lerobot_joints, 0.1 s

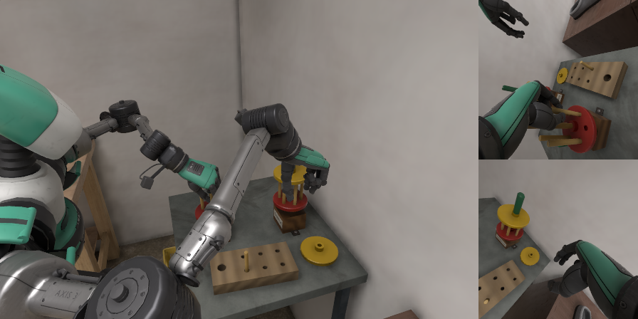R joints 120 50 -84 91 -99 77 -147, 619 -201 302, 1 0 -100, 99 17 1, 41, tips 15 19 125, 23 74 126, 6 75 125, -10 40 66, -21 39 59. L joints 105 42 -86 128 54 -75 41, 477 25 176, 28 19 -94, -72 69 -7, 0, tips 15 -36 124, 16 -58 126, 7 -44 70, -10 -40 63, -21 -40 57. Torso joints 172. Base. Camera 296 -659 687, 32 81 -48, 92 -39 -4
{"right_j1.pos": 119.7, "right_j2.pos": 49.7, "right_j3.pos": -84.4, "right_j4.pos": 91.0, "right_j5.pos": -99.0, "right_j6.pos": 76.8, "right_j7.pos": -146.9, "right_grip.pos": 42, "right_thumb_x.pos": 14.9, "right_thumb_y.pos": 18.7, "right_thumb_z.pos": 124.6, "right_index_x.pos": 23.3, "right_index_y.pos": 74.0, "right_index_z.pos": 125.6, "right_middle_x.pos": 6.4, "right_middle_y.pos": 74.8, "right_middle_z.pos": 125.4, "right_ring_x.pos": -10.1, "right_ring_y.pos": 40.1, "right_ring_z.pos": 65.9, "right_little_x.pos": -21.1, "right_little_y.pos": 39.3, "right_little_z.pos": 59.4, "left_j1.pos": 105.4, "left_j2.pos": 42.2, "left_j3.pos": -86.3, "left_j4.pos": 128.5, "left_j5.pos": 53.7, "left_j6.pos": -74.8, "left_j7.pos": 41.4, "left_grip.pos": 0, "left_thumb_x.pos": 14.7, "left_thumb_y.pos": -36.3, "left_thumb_z.pos": 124.5, "left_index_x.pos": 16.2, "left_index_y.pos": -57.9, "left_index_z.pos": 125.6, "left_middle_x.pos": 6.6, "left_middle_y.pos": -43.9, "left_middle_z.pos": 70.2, "left_ring_x.pos": -9.6, "left_ring_y.pos": -40.3, "left_ring_z.pos": 63.0, "left_little_x.pos": -20.8, "left_little_y.pos": -40.0, "left_little_z.pos": 56.8, "t1.pos": 172.4, "forward.pos": 0.0, "left.pos": 0.0, "turn_left.pos": 0.0}

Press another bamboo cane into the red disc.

{"right_j1.pos": 119.7, "right_j2.pos": 49.6, "right_j3.pos": -84.5, "right_j4.pos": 90.8, "right_j5.pos": -99.0, "right_j6.pos": 76.8, "right_j7.pos": -146.9, "right_grip.pos": 42, "right_thumb_x.pos": 14.8, "right_thumb_y.pos": 18.8, "right_thumb_z.pos": 124.6, "right_index_x.pos": 23.4, "right_index_y.pos": 74.0, "right_index_z.pos": 125.6, "right_middle_x.pos": 6.4, "right_middle_y.pos": 74.4, "right_middle_z.pos": 125.4, "right_ring_x.pos": -10.1, "right_ring_y.pos": 40.1, "right_ring_z.pos": 65.6, "right_little_x.pos": -21.5, "right_little_y.pos": 39.4, "right_little_z.pos": 58.6, "left_j1.pos": 104.8, "left_j2.pos": 41.9, "left_j3.pos": -86.9, "left_j4.pos": 128.3, "left_j5.pos": 52.7, "left_j6.pos": -74.5, "left_j7.pos": 41.7, "left_grip.pos": 0, "left_thumb_x.pos": 14.9, "left_thumb_y.pos": -38.5, "left_thumb_z.pos": 123.7, "left_index_x.pos": 15.7, "left_index_y.pos": -56.1, "left_index_z.pos": 124.8, "left_middle_x.pos": 6.5, "left_middle_y.pos": -43.7, "left_middle_z.pos": 71.6, "left_ring_x.pos": -9.6, "left_ring_y.pos": -40.3, "left_ring_z.pos": 62.9, "left_little_x.pos": -20.5, "left_little_y.pos": -40.0, "left_little_z.pos": 56.8, "t1.pos": 172.3, "forward.pos": -0.1, "left.pos": 0.1, "turn_left.pos": 0.0}
